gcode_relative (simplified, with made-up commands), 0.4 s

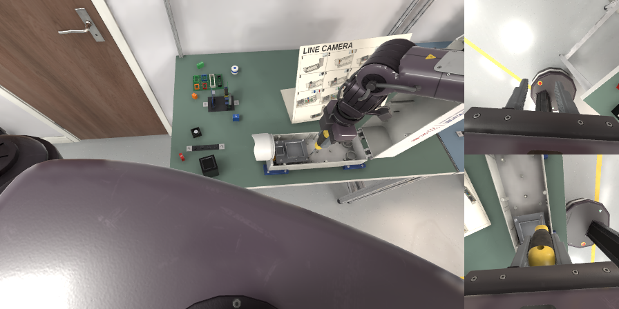R 485 -144 1051, 0 0 -100, -94 -35 0, 31. L 108 539 1055, -1 0 -100, 87 -50 0, 44. Base. Head 20 66. Camera 110 22 1599, 38 14 -91, 34 -94 0

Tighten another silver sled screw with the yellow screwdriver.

T1 G91 G1 X-1.2 Y-2.3 Z0.0 A0.0 B0.3 C48.6 S0.0
